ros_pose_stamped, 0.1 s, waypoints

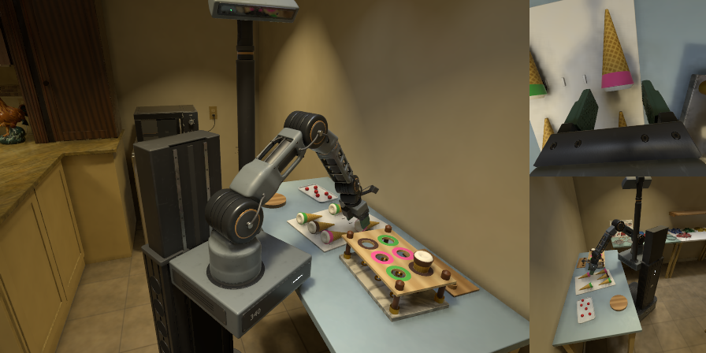R 143 575 925, 13 42 -90, 96 -29 0, 66. Base. Camera 572 -457 1522, -62 69 -37, 74 67 1
pose: {position: {x: 0.1431, y: 0.5749, z: 0.9250}, orientation: {x: -0.782, y: -0.581, z: -0.183, w: 0.133}}
gripper: {position: 0.0662}
base: {forward: 0.0000, left: 0.0000, turn_left: 0.000}

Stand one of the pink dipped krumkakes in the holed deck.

pose: {position: {x: 0.1487, y: 0.5912, z: 0.8925}, orientation: {x: -0.782, y: -0.580, z: -0.182, w: 0.137}}
gripper: {position: 0.0612}
